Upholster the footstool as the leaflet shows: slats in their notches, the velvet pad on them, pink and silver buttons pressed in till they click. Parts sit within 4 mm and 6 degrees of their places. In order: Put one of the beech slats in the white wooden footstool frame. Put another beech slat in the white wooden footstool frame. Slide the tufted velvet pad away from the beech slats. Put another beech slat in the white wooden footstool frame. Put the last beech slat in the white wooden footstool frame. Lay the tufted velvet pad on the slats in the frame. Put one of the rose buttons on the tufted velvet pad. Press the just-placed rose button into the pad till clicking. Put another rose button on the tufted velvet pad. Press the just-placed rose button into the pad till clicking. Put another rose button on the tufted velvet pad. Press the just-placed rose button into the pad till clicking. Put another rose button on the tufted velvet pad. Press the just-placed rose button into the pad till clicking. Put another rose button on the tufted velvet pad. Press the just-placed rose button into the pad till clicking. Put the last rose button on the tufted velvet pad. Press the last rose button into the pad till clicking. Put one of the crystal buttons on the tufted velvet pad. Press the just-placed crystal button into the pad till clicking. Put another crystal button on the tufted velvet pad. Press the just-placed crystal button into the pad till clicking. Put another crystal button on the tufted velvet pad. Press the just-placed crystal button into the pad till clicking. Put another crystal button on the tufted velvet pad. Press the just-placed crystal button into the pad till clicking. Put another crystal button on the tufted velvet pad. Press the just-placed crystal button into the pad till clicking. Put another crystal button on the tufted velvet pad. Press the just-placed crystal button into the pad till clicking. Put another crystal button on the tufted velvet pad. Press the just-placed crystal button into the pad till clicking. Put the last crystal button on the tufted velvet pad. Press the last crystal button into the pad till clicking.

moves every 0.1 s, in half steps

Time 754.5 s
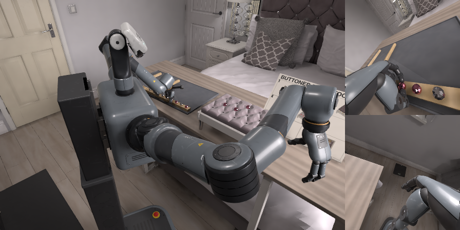C534 R599628381484590541535544417096t517487622i529602625m506607624r482607621e524581326 L489683566500600500498500400007t517471606i525438608m506456573r487460565e411588544

L498494499t501494499i500507498m500500497r500500497
L498480499t501494498m500500497r500500497
L508458498t501493498m500500497r500500497
L525438495i500508497m500500497r500500497
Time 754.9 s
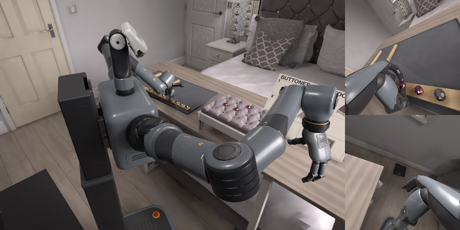C534 R599628381484590541535544417096t517487622i529602625m506607624r482607621e524581326 L490679565500600499498499400006t517470607i525438609m506456569r487460561e409586542

L548434488500502500500
L573442476500506500500i499508496m500500497r500499497
L586450463500512500500
L586454451502518501500
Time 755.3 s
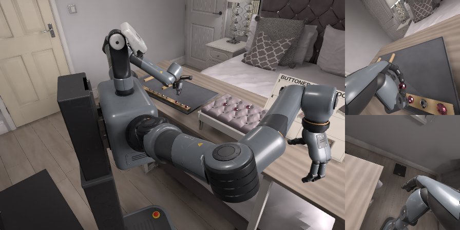C534 R599628381484590541535544417096t517487622i529602625m506607624r482607621e524581326 L504666560500600499493499400006t517470607i525439609m506456566r487459558e416588546

L580456440502524501500m500499498r500499499
L571456431500528500500e553498513
L567456426498530499500
L564456423498532499500
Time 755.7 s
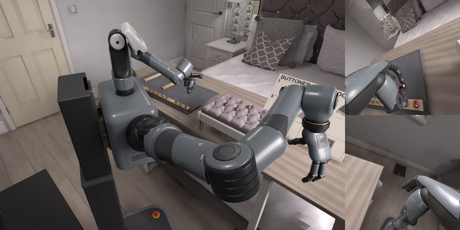C534 R599628381484590541535544417096t517487622i529602625m506607624r482607621e524581326 L520656545500600500472500404006t517470607i525439609m506455564r487458557e428588549

L562460419500534500500
L560460418500536500500
L559462419500536500500e558490499
L559462417500536500500e563486495
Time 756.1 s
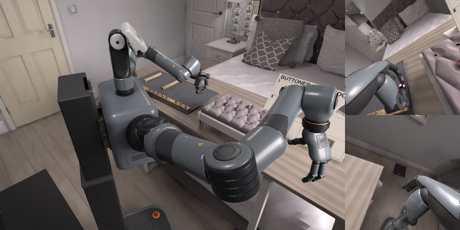C534 R599628381484590541535544417096t517487622i529602625m506607624r482607621e524581326 L533647528499600500448500415006t517470607i525439609m506455564r487458557e440587550

L560466415498536499500
L558472414498536499500
L561480413500536500500
L562490411500534500500e575498484
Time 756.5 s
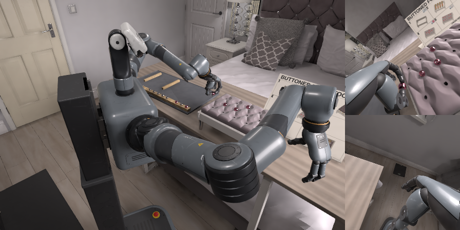C534 R599628381484590541535544417096t517487622i529602625m506607624r482607621e524581326 L546641508499600500426499432006t517470607i525439609m506455564r487458557e456586548

L563496410499532497500e577498476
L560498410499530497500e576500471
L559504412498524499500e580506464
L559510417498516499500e582510458
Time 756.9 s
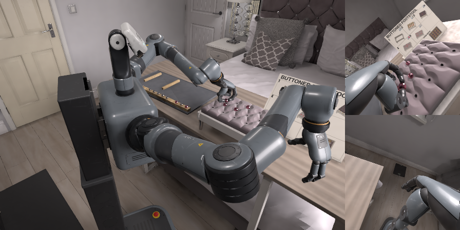C534 R599628381484590541535544417096t517487622i529602625m506607624r482607621e524581326 L559641489499600500413499450006t517470607i525439609m506455564r487458557e474586541

L546524432499510497500e567514462
L526540460e541518477
L510538485
L503520499
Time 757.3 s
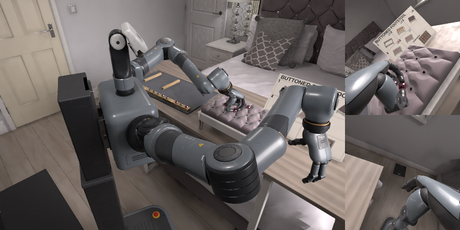C534 R599629381484590541535544417096t517487622i529602625m506607624r482607621e524581326 L566647478499600500411500454006t517470607i525439609m506455564r487458557e484589536

L499504502500500500500
L500502500500500500500
hold
L500500500
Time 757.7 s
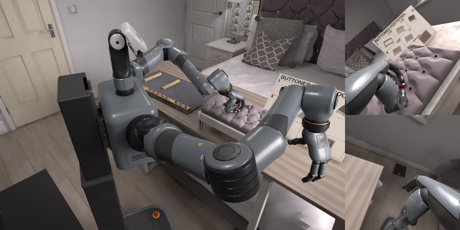C534 R599628381484590541535544417096t517487622i529602625m506607624r482607621e524581326 L567648478500600500411500454006t517470607i525439609m506455564r487458557e484589536

hold
hold
hold
L500502496
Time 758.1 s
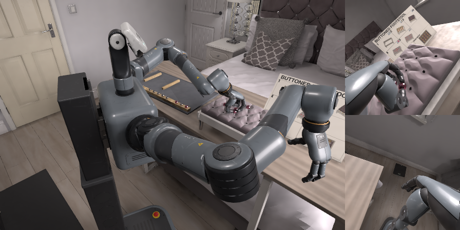C534 R599628381484590541535544417096t517487622i529602625m506607624r482607621e524581326 L567648479500600500411500454006t517470607i525439609m506455564r487458557e484589536

L503506492
L504508491
L503508495
L501508498
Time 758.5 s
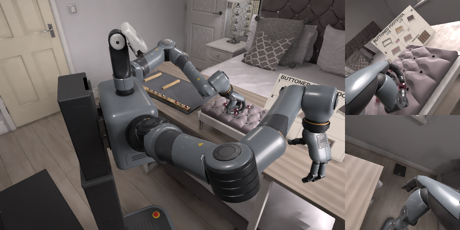C534 R599628381484590541535544417096t517487622i529602625m506607624r482607621e524581326 L567650477500600500411500454006t517470607i525439609m506455564r487458557e486590535

L500510500
L500508500
L500508500
L500508500
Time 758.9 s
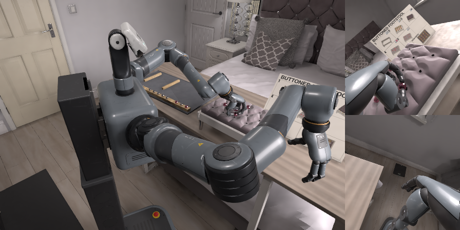C534 R599628381484590541535544417096t517487622i529602625m506607624r482607621e524581326 L567652477500600500411500454006t517470607i525439609m506455564r487458557e486591535

L500508500
L500506500
L500506500
hold
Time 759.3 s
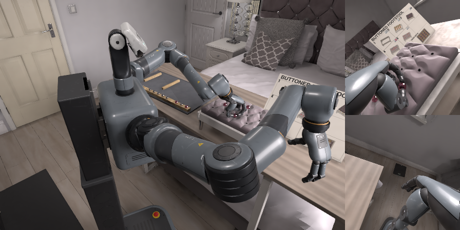C534 R599628381484590541535544417096t517487622i529602625m506607624r482607621e524581326 L568653477500600500411500454006t517470607i525439609m506455564r487458557e486592535

hold
hold
L497500501t501497499i499505497
L497502501t500499500i500501500
L500504500t500501500i500499500
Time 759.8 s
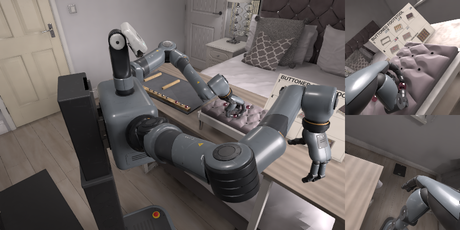C534 R599628381484590541535544417096t517487622i529602625m506607624r482607621e524581326 L567654477500600500411500454007t517471608i525438610m506455564r487458557e486592535

Lt500501500i500498500
Lt500502500i500498500
L500498500t500503500i500497500
L499488502t500505500i500495499m500501504r500501503
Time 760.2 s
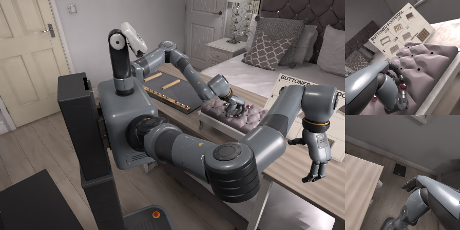C534 R599628381484590541535544417096t517487622i529602625m506607624r482607621e524581326 L567654477500600500411500454012t517474607i526435610m506455564r487458557e486592535

L501478503t500503500m500500506r500501505
L508482505m500500506r500501505
L517492511t501500500m500500506r500501506
L523500512m500501505r500501505
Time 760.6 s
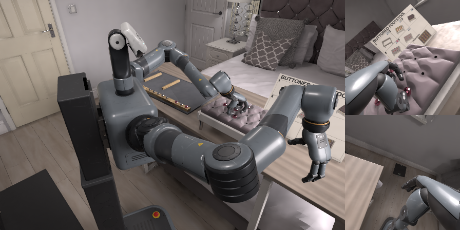C534 R599628381484590541535544417096t517487622i529602625m506607624r482607621e524581326 L569651478500600500411500454016t517476607i526432609m506456571r487460563e486591535

L522506514
L512516508m500500502
L503522502e503506499
L499520502e500500500
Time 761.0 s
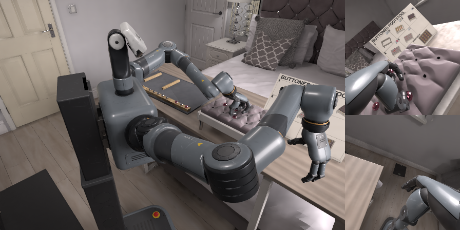C534 R598628381484590541535544417096t517487622i529602625m506607624r482607621e524581326 L572652480500600500411500454014t517475606i526432609m506456575r487460566e487592534

L501518503e499502502
Lt500501502
hold
L502514504t500501503
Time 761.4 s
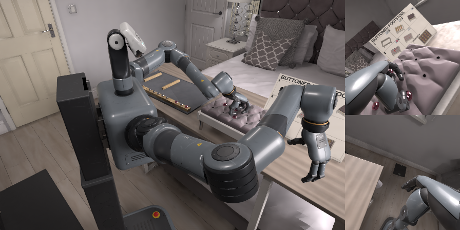C534 R598628381484590541535544417096t517487622i529602625m506607624r482607621e524581326 L572652480500600499411500454014t517475606i526432609m506456575r487460566e487592534

L502496504
L497474508t500501503
L480456527
L459452549501498498500t500500499
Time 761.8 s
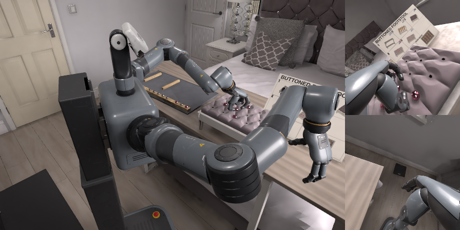C534 R599629381484590541535544417096t517487622i529602625m506607624r482607621e524581326 L570646484500600500411500454015t517476609i526432609m506456575r487460566e484590536

L442468567500488500500
L433486581500478500500e425486539
L431500584500472500500e421488534
L432506582499468502500e425494528
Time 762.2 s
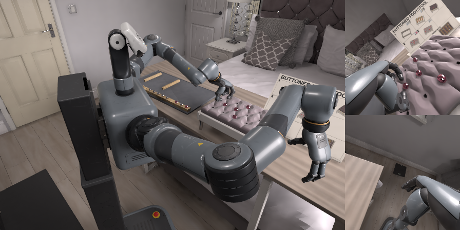C534 R599628381484590541535544417096t517487622i529602625m506607624r482607621e524581326 L555643501501600500421501439015t517476608i526432609m506456575r487460566e467587545

L431510584499466502500e425498523
L431514584500464500500
L432522582502462501500
L436528580501462503500
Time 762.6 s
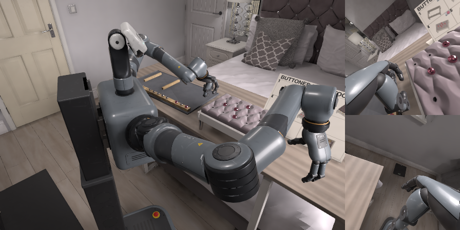C534 R598628381484590541535544417096t517487622i529602625m506607624r482607621e524581326 L540647520501600500440501420015t517476608i526432609m506456575r487460566e451587549

L437532579499462502500
L437534576500462500500
L437534576502464501500
L434536576501464503500
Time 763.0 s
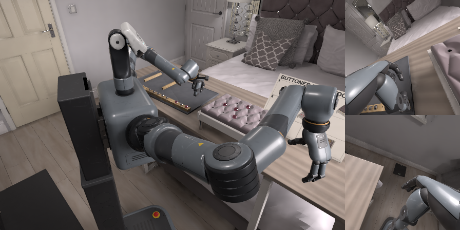C534 R599628381484590541535544417096t517487622i529602625m506607624r482607621e524581326 L526655537500600500465500406015t517476608i526432609m506456575r487460566e437589550

L431538577500464500500
L431538574500466500500
L424538565502470501500
L422536554502476501500
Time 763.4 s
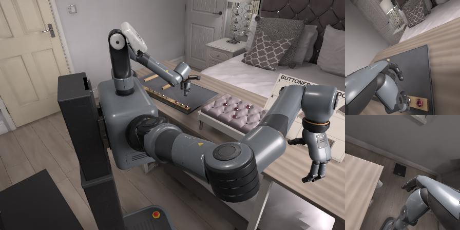C534 R599628381484590541535544417096t517487622i529602625m506607624r482607621e524581326 L511663552500600500489500401015t517476608i526432609m506456575r487460566e424589549

L441526533500486500500
L465516513500494500500
L477510506
L480510506
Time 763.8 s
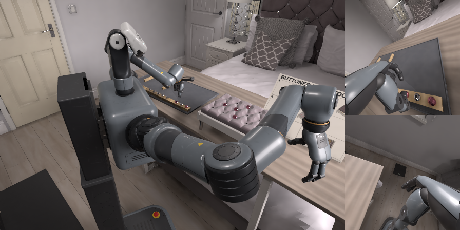C534 R599628381484590541535544417096t517487622i529602625m506607624r482607621e524581326 L503666556500600500494500400015t517476608i526432609m506456575r487460566e416588546

L478510508
L477510506500498500500
L477508506e483502494
L478510505e481508492
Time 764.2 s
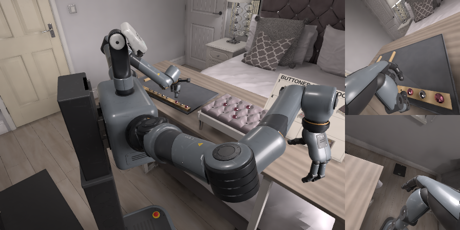C534 R598628381484590541535544417096t517487622i529602625m506607624r482607621e524581326 L498669557500600500495500400015t517476608i526432609m506456575r487460566e412587544

L482524502e484516499
L483544501e499512502
L487538501
hold
